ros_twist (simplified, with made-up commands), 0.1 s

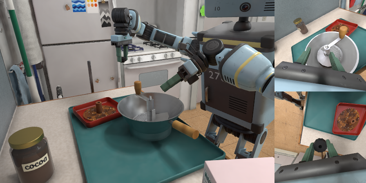R 443 -377 230, 1 -1 -100, 94 34 1, 39. L 485 -3 191, 73 -38 -57, -66 -62 -42, 62. Base. Camera 924 477 439, -51 -77 -37, -83 56 -3

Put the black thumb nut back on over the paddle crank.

right_twist: {linear: {x: 0.051, y: 0.211, z: 0.002}, angular: {x: 0.03, y: 0.02, z: 1.07}}
right_gripper: {position: 0.000}
left_twist: {linear: {x: 0.006, y: 0.142, z: -0.030}, angular: {x: 0.43, y: -0.25, z: -0.50}}
left_gripper: {position: 0.062}
cmd_vel: {linear: {x: 0.000, y: 0.000}, angular: {z: 0.00}}
